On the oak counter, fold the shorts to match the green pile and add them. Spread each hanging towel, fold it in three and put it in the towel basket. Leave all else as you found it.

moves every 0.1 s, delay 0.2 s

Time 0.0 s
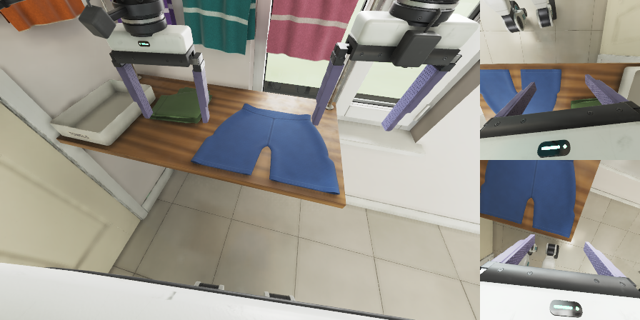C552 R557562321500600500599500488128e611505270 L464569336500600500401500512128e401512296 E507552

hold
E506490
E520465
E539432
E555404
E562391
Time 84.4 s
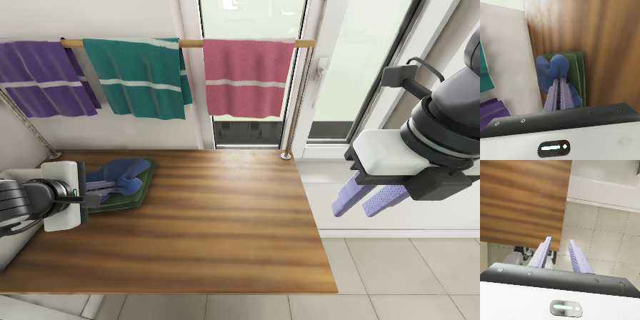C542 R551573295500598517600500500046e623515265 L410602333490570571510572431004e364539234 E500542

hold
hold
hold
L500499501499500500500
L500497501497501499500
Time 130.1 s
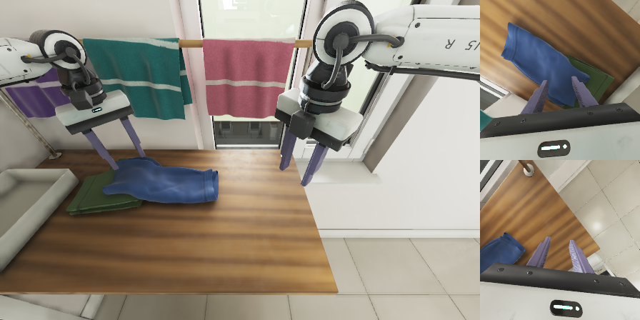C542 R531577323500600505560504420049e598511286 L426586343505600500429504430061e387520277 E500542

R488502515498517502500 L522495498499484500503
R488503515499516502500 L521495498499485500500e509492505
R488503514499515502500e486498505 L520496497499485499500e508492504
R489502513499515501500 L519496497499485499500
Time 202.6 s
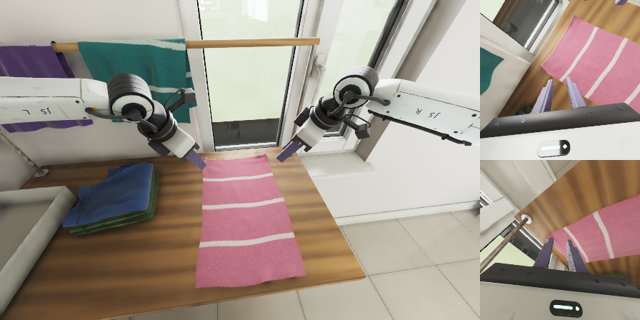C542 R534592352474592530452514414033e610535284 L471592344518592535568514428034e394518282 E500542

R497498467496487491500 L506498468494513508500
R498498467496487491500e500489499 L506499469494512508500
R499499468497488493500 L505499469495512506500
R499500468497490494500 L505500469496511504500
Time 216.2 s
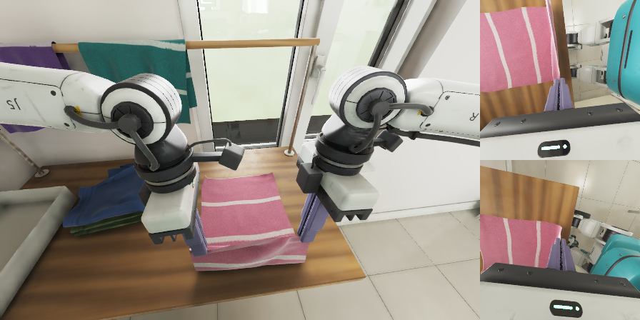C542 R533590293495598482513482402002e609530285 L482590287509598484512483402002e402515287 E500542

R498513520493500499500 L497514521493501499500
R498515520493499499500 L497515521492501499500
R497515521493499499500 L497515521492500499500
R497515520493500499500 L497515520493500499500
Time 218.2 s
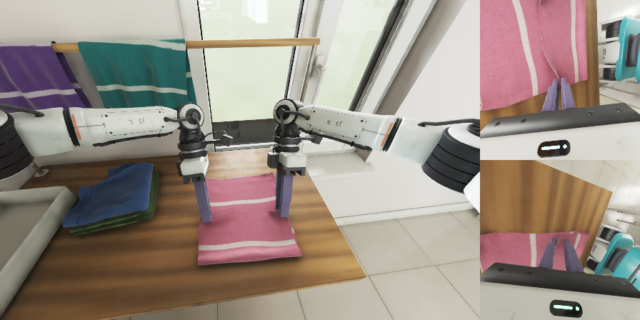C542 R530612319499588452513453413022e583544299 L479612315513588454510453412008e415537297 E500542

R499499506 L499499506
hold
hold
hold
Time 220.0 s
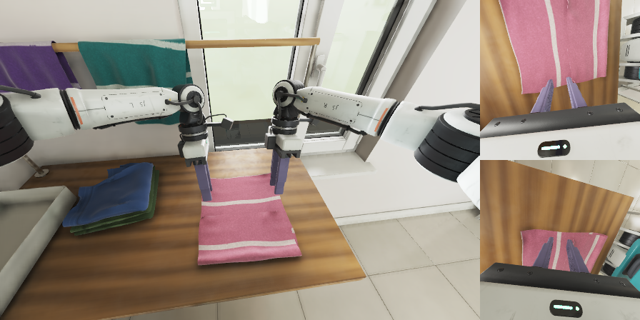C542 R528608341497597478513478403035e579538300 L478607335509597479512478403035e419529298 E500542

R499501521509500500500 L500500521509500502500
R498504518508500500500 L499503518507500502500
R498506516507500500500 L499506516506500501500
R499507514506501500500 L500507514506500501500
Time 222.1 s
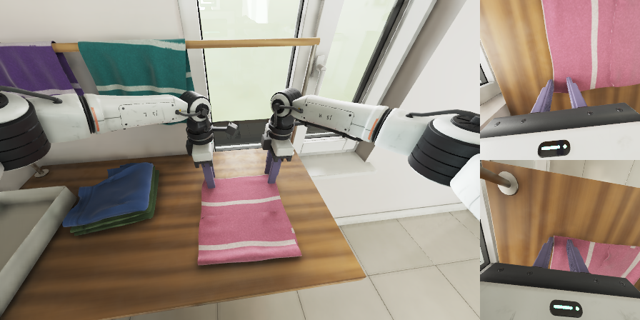C542 R526617356495600499512499401035e578542300 L477617351505600500512499401035e423533299 E500542

hold
R500502500500500500497 L500502500500500500497
hold
hold
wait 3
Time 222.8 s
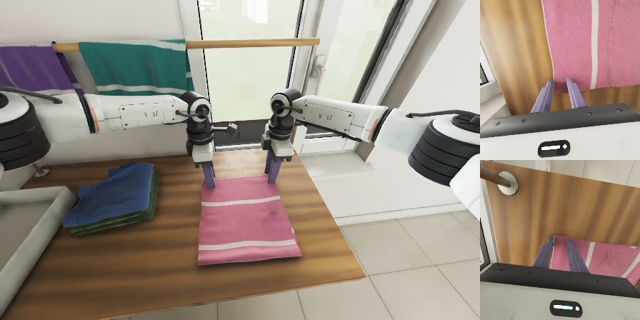C542 R526617356496600499512500401035e578542300 L477617351504600500512499401032e423533299 E500542

hold
hold
R500502500500500500496 L500502500500500500496
L500502499
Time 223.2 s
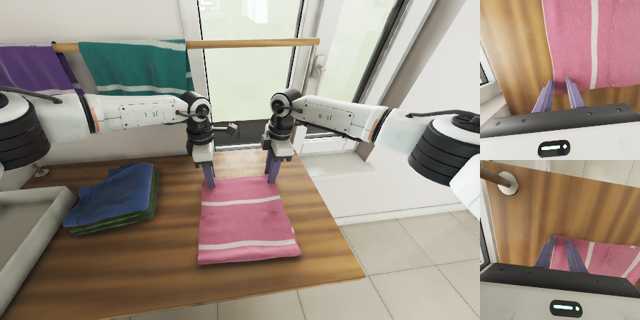C542 R526617356496600499512500401032e578541300 L477617351504600500512499401032e423533299 E500542

R500502499499500500496 L500502498500500500496
hold
R500502498500500500496 L500502498499499500496
hold
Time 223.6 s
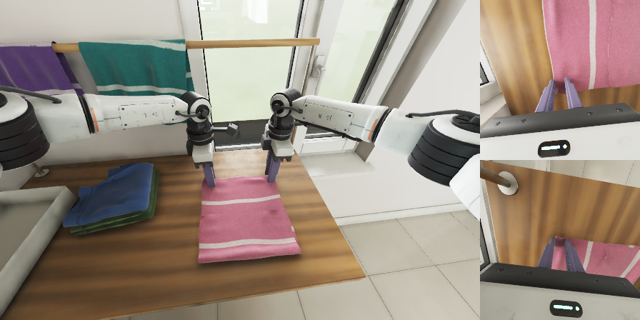C542 R526617356496600499512499401024e578542300 L477617351504600501512500401024e422533299 E500542

R501502498500500500496 L500502498499500500497
R501502498 L500502497
R501502498499500500497 L500502497500500500495
L500502498
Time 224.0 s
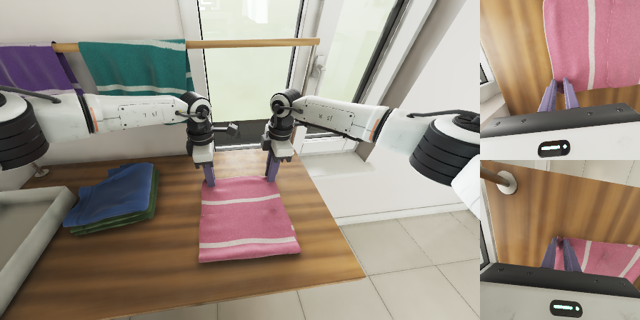C542 R526617355496600499513500401017e579541300 L477617350504600500513499401018e422533299 E500542

R500502498500500500493 L500502498499500500493
R501502497500500500493 L500502498499500500494
R501502498500500500495 L500502498500500500495
R501502498 L500502497
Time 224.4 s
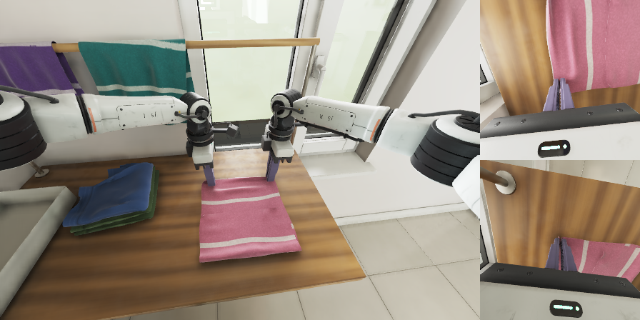C542 R526617354496600499513500401004e579541300 L477617350504600500513499401003e422532299 E500542

R501502498 L500502497
R501502498
L500502498
hold
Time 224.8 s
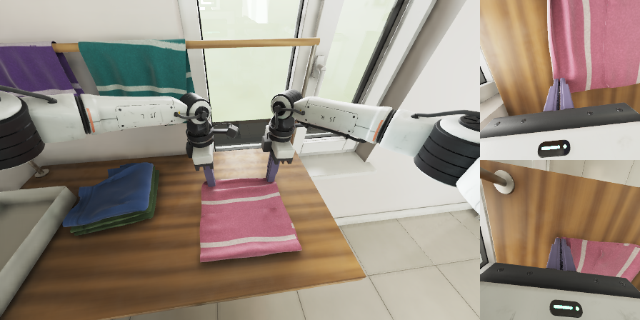C542 R526617354496600499513500401002e580541300 L478617349504600501513500401002e421532299 E500542

hold
hold
R501498499 L499498499
R501493499500500501500 L499493499500500499500
R500486499501500501500 L500486499502500499500
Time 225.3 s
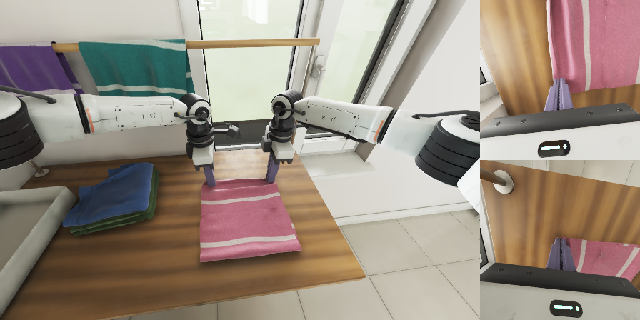C542 R526617354496600499513500401002e580541299 L478617349504600500513500401002e421532299 E500542

R500481499502500501500 L500481498502500499500
R500478499502500501500 L500479498502500499500
R500479498502500502500e509487497 L500479497502500499500
R501479495502500502500 L500480493502500500500
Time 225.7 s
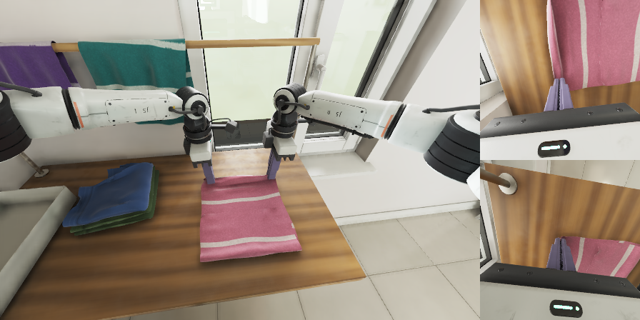C542 R527610353494600501513502401002e584537299 L478610348506600503513502401002e418528297 E500542

R502479490502500501500 L501479490502500500500
R502479485502500500500 L502479485502500500500
R502479481503500500500 L502479481503500501500
R503482479503500500500 L502482479503500501500
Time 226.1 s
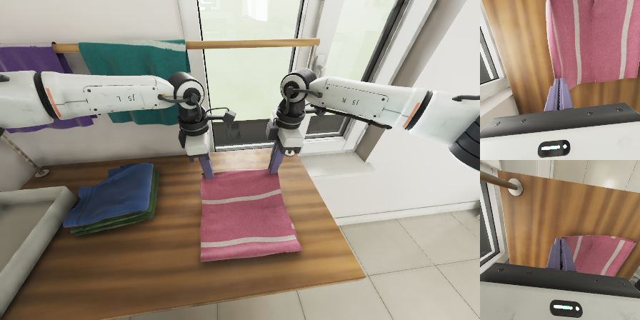C542 R527601350492600505513506401002e590532296 L478601344507600507513506401002e413522294 E500542

R503486478503500500500 L503486478503500501500e493485492
R503491477503501500500 L503491477503500501500e493486492
R503493475503501500500 L503494475503500501500e493489493
R503495474503500501500 L503495474503500500500e493490493
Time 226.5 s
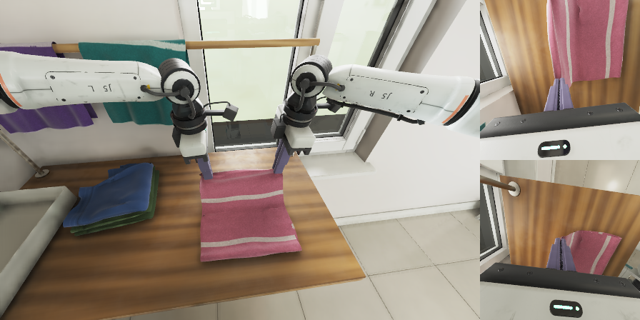C542 R528594340492599511512512401002e598528292 L479594335505599512513512402002e409515291 E500542

R503497472504500501500 L503496474504500500500
R504497473504500500500 L503497474504500501500
R504498474504500500500 L503499474504500501500
R503502475504500501500 L503502476504500501500
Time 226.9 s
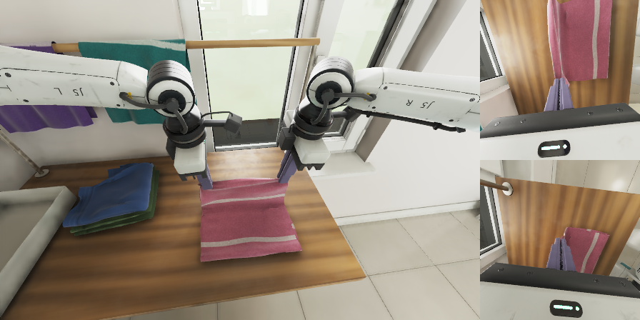C542 R530592328491598517511518402002e606527287 L481592323505598519513518403002e407511288 E500542

R503506477505500501500e512499490 L503506478505500501500
R503511479505500500500 L503511479505500501500
R503515479505500500500 L502514480505500501500
R502517480503500501500 L502516482504500500500
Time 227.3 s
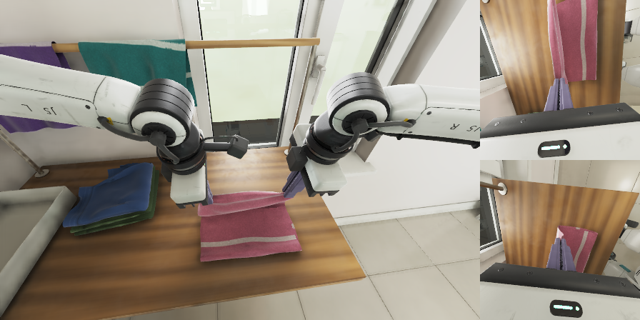C542 R531594316490596526511527404002e611527283 L482594312503596527513527405002e408509287 E500542

R502517481502500501500 L502517482502500500500
R502518482 L502519482
R502519483 L502519483e512504506
R502520484 L502519484500500500500
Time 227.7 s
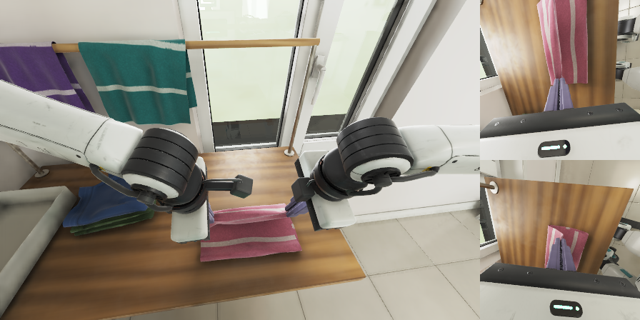C542 R532601309489595530511531406002e614531281 L483601304503595531513531406002e411511290 E500542

R502519485 L502519485
R502515488 L502516488
R501511491500500500510 L501511491500500500510
R501506494500500499506 L500505494500500500507
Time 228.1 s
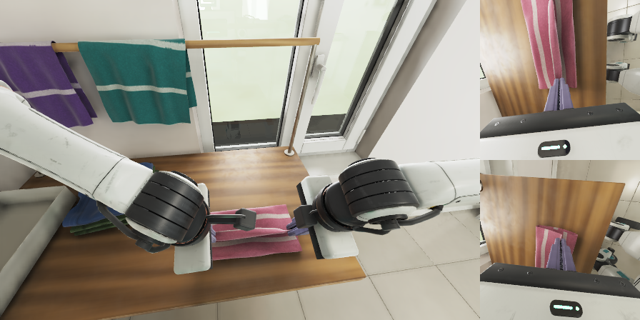C542 R533609302489595530511531405002e615536280 L484609297503595531513531406002e416513293 E500542

R501502496500500499513e500498501 L500502497500500500514
R500500498e499496501 L500500498
R500499498500500500509 L500499497500500500514
R501499496499500500500 L501500496499500500500
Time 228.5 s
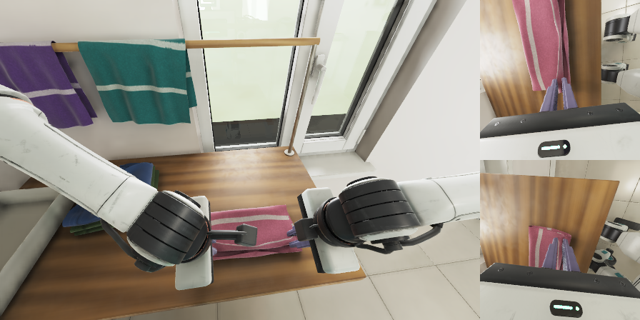C542 R533611299489595530511531406010e615535281 L484611295503595531513531406008e417514294 E500542

R501500494498500500520 L501500494498500500506
R500498494497500500500 L501498494497500500500
R501497493495500500504 L501497493496500499504
R501497493494500499500 L501497493495500499500
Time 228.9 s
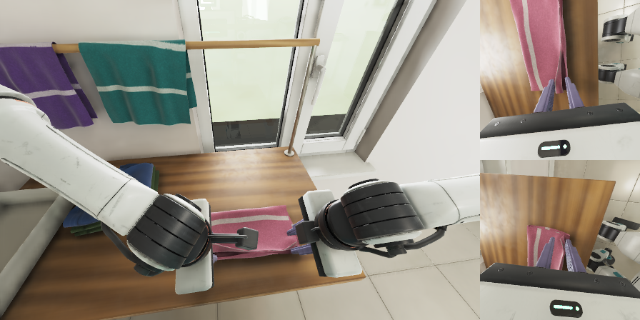C542 R533611297489595528511529405028e615536280 L484611293503595530513529405028e417515294 E500542

R501497493494500499504 L500497493494500499504
R501496493493500500500 L501496493493500499500
R501495493492499500504 L501495493492501498504
R501495495493499500500 L501495495493501498500
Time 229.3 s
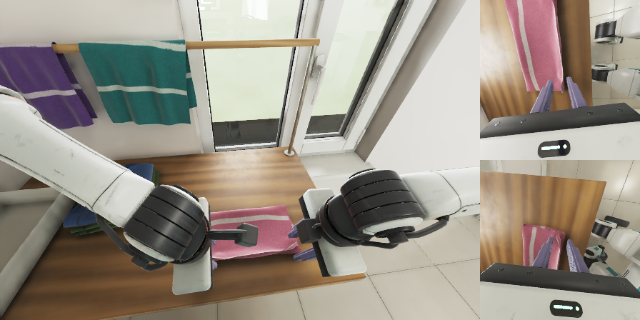C542 R534610294490598519511520403036e615534280 L485610290505598522514521403036e414515293 E500542

R500495497494500500503 L500495497494500498504
R499494500495500500500 L501494500495500498500
R497494504496500500504 L501494504497500499503
R496494508497500501500 L500494508497500499500
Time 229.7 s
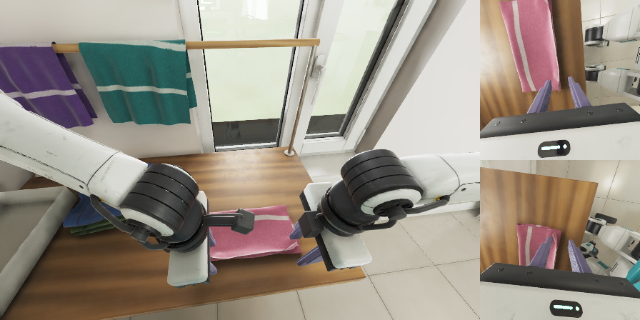C542 R534607292490599509512510401043e615533280 L485607288508599511513510401044e409515291 E500542

R496494509498500501503 L500494510497500499503
R497496508 L500496509
R498497506499500500500 L500498507
R499498503 L500499503500500499500
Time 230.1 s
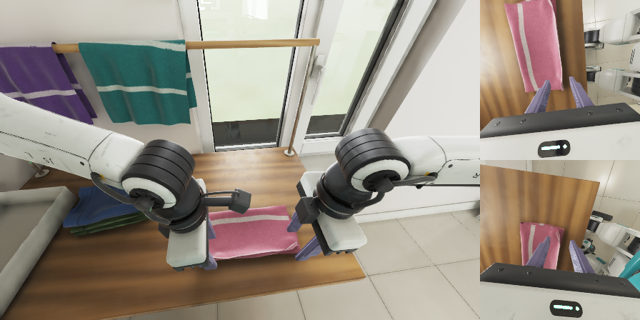C542 R532604296489599505512506401050e614532281 L485604292509599507513506401050e407516290 E500542

hold
L500500500500500500500
hold
R500501500500500500497 L500500500500500500497
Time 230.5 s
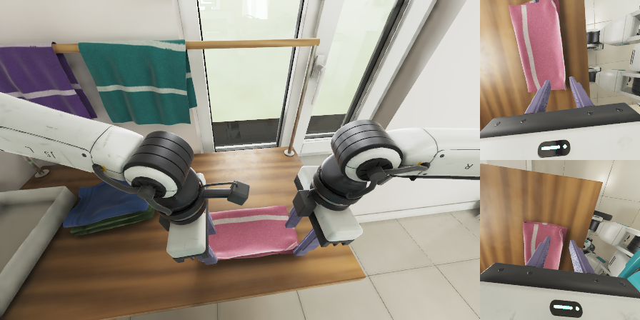C542 R532604297489599504512505401050e614532281 L485604293510599507513505401050e406516290 E500542

R499503500 L500503500500500500497
R498506500 L500506499
R497510500 L500510499499500500500
R496513500499500500496 L500512499499500500496e503503502
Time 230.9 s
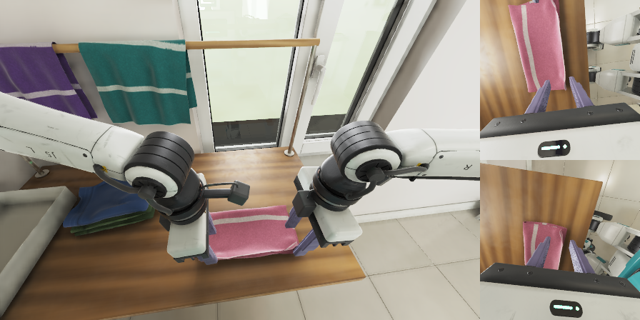C542 R532605296489599504512505401047e613533282 L485605293510599507513505401047e407517290 E500542

R496514499 L501513499
R497513500e497503503 L500513499
R499511501 L500512499
R500511501 L500511500
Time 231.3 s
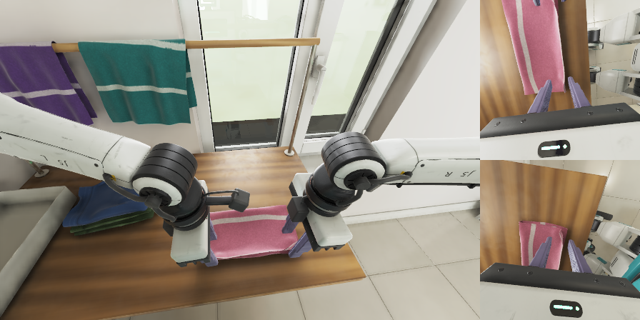C542 R530610296489599503512504401043e611535284 L485610292510599506513504401043e408519291 E500542

R500511501 L500510502
R499510501 L500510502
R500507501 L500508501
R500505501 L500505501
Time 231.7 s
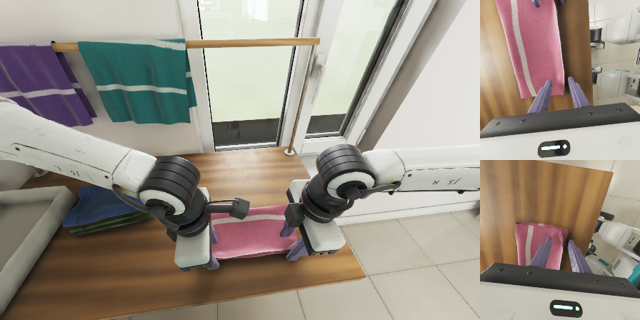C542 R530615297489599503512504401043e611537284 L485615292510599506513504401043e409522292 E500542

hold
R500501500
L500502500
hold
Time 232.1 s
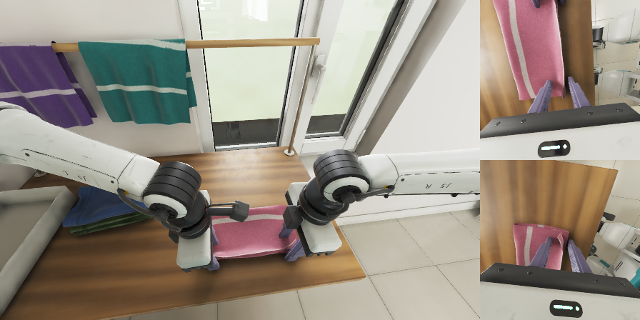C542 R530617297489599503512504401043e611538284 L485617293510599506513505401042e409522293 E500542

R500501500500500500495 L499501500500500500495
hold
L500502500
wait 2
R500501500499500500497
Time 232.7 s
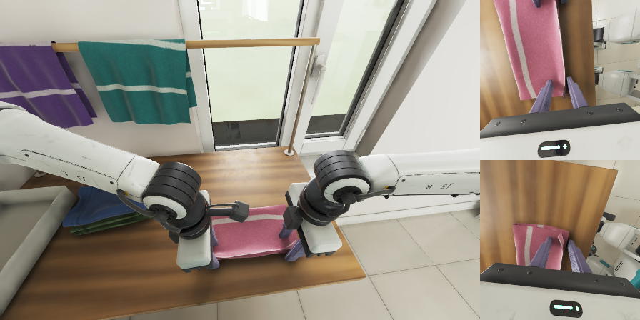C542 R530617297489599504512505401038e611538284 L485617293510599507513505401038e409522293 E500542

hold
hold
R500501499500500500497 L500502499499501500495
R500501500 L500501500
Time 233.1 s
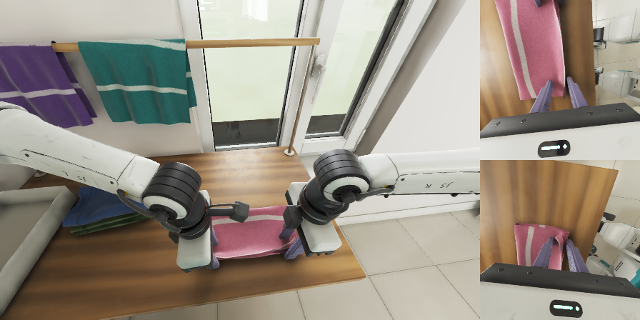C542 R530617297489599503512504401035e611538284 L485617293510599507513505401038e409522293 E500542

R500501501500500500495 L500501501499500500490
R500501501
R500501501499500500495 L499502501500500500494
R500501502 L499502502
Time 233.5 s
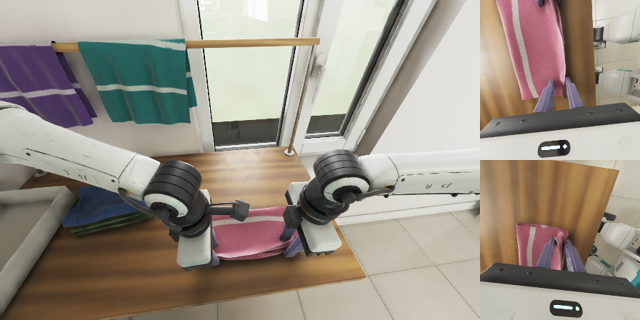C542 R530617298489599504512505401027e611538284 L485616293509599506513505401028e409522293 E500542

R500501502500500500495 L499502501499500500495
R500501502 L499502502
R500502502500500500494 L500502501499500500495
L499502502
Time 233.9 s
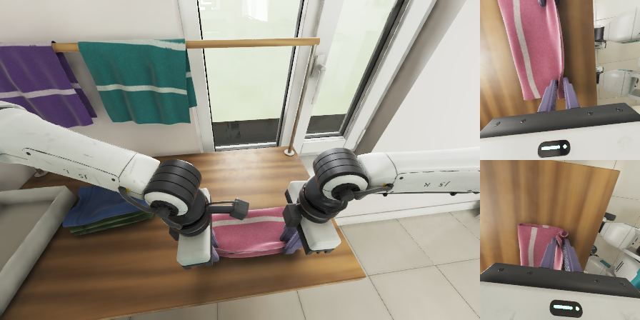C542 R530616298489599503512505401018e611538284 L485616294510599506512505401018e409522293 E500542

R500502503500500500493 L499502502500500500493
R500502503500499500493 L499502502500499500493
R500502502 L499503502500499500495
R500502503 L499503503500500500495
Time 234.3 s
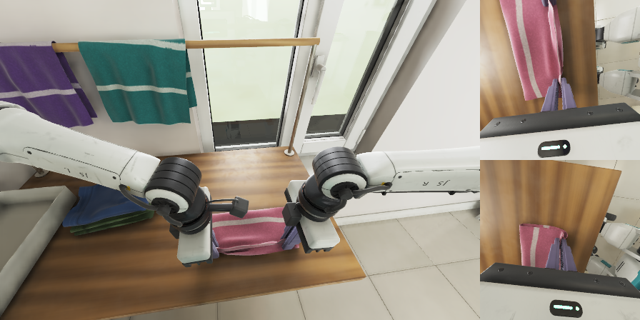C542 R530616299489599503512505401004e610538285 L485616295510599506513505401009e408522293 E500542

R500502503
R500502503 L499503502
hold
R500502501
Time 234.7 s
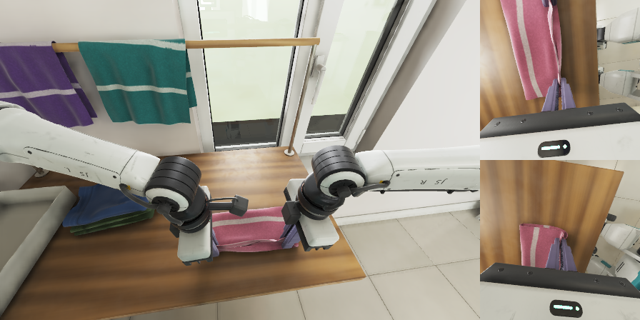C542 R530616300489599503513505401004e610538285 L485616296510599506513505401008e408523293 E500542

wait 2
R500498502 L499499501
R500495503501501500500 L499495502501500500500
R500489503502501500495 L499490504502500500500
R500484504502500501500 L500485504502500501500
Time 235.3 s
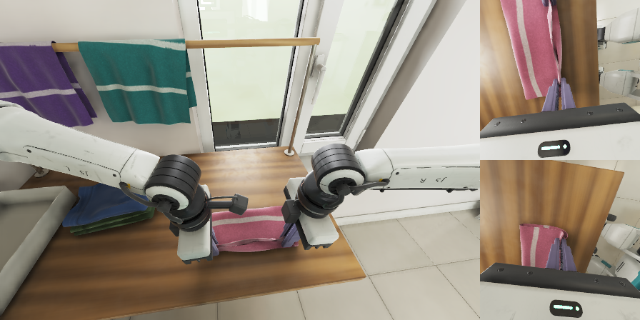C542 R530615300489599504512505401004e610537285 L485615296510599507513505401007e408522292 E500542

R499483504503500501500 L500483504502500501500
R499485504503500500500 L500484504503500500500
R499488504 L500488503e500488496
R500491503501500500500 L500492502501500500500e502492498
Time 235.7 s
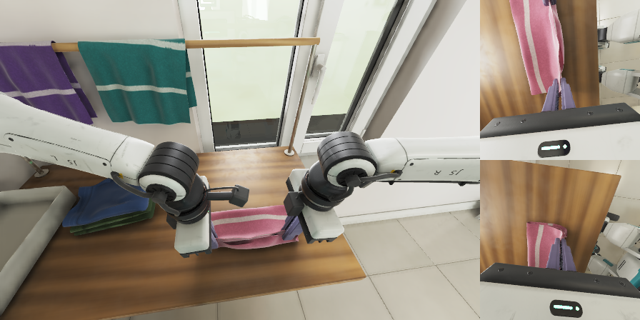C542 R529608302488599508512510401003e611534284 L485608298510599511513510401007e407518291 E500542

R500496501 L500496502
hold
hold
hold
